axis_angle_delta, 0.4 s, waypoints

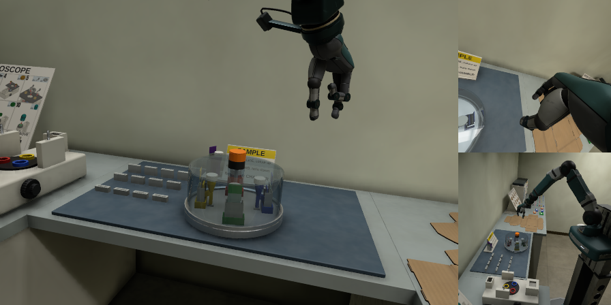R 388 -512 241, 0 0 -100, 52 -85 0, 29, tips 15 16 125, 15 77 126, 7 43 74. Base. Camera -186 -270 313, 96 -12 -26, -10 -99 7

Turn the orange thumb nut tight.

done
